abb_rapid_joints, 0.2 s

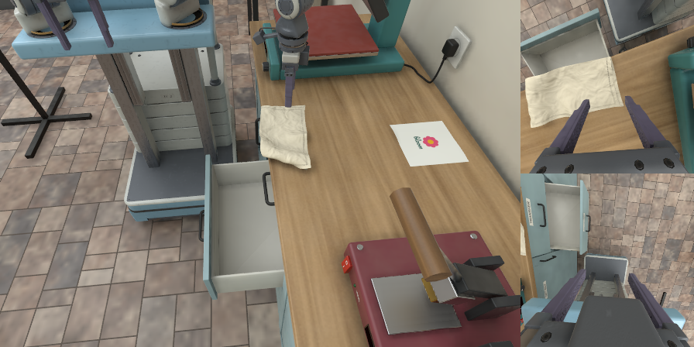R joints -38 1 117 0 62 38, 530 9 1119, 0 0 -100, 0 -100 0, 80. L joints 50 29 123 -1 28 26, 513 463 929, 0 2 -100, -97 26 0, 66. Torso joints 741. Camera 1198 329 1465, -61 4 -79, 9 100 -2
T_ROB_R: MoveAbsJ [-37.8,1.4,116.9,0.0,61.7,37.8], vmax, fine, tool0;
T_ROB_R: g_MoveTo 80.0;
T_ROB_L: MoveAbsJ [49.7,28.9,122.8,-1.0,27.6,26.4], vmax, fine, tool0;
T_ROB_L: g_MoveTo 66.1;
Set_torso [740.9];

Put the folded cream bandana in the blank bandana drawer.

T_ROB_L: MoveAbsJ [52.2,29.0,122.4,1.5,28.0,29.2], vmax, fine, tool0;
